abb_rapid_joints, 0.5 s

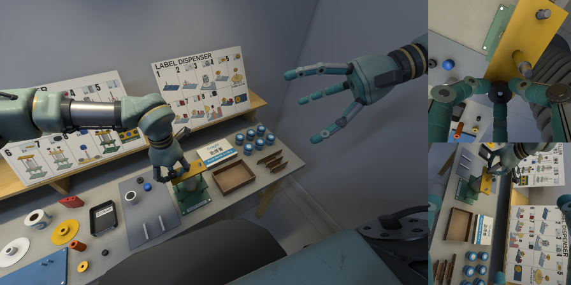R joints 27 126 -31 123 -23 57 146, 338 -329 1272, 38 71 -60, 90 -15 40, 142, tips 0 -82 147, 71 41 147, -71 41 147. L joints 99 12 -106 105 -112 88 -50, 432 -5 1024, 1 0 -100, -43 -90 0, 25, tips 0 20 145, 16 -11 145, -19 -10 145. Torso joints 464. Base. Camera 99 -29 1499, 64 -23 -73, -34 -94 0
T_ROB_R: MoveAbsJ [26.5,125.6,-31.2,123.3,-22.7,56.5,145.9], vmax, fine, tool0;
T_ROB_R: g_MoveTo 142.1;
T_ROB_R: Set_thumb [0.0,-81.8,146.7];
T_ROB_R: Set_index [70.7,40.7,146.7];
T_ROB_R: Set_middle [-70.7,40.7,146.7];
T_ROB_L: MoveAbsJ [98.6,12.3,-106.0,104.9,-111.6,88.0,-50.3], vmax, fine, tool0;
T_ROB_L: g_MoveTo 24.7;
T_ROB_L: Set_thumb [0.0,20.4,145.4];
T_ROB_L: Set_index [16.1,-10.9,145.0];
T_ROB_L: Set_middle [-18.8,-9.8,144.8];
Set_torso [464.0];
Set_base [0.0,0.0,0.0];

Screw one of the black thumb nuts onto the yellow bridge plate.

T_ROB_R: MoveAbsJ [26.5,125.6,-31.1,123.4,-22.7,56.5,146.0], vmax, fine, tool0;
T_ROB_L: MoveAbsJ [102.3,11.0,-111.1,104.7,-105.8,81.5,-112.4], vmax, fine, tool0;
T_ROB_L: g_MoveTo 9.9;
T_ROB_L: Set_thumb [0.0,13.5,142.5];
T_ROB_L: Set_index [10.0,-4.2,141.4];
T_ROB_L: Set_middle [-7.8,-4.9,140.4];
Set_base [0.1,-0.2,0.0];
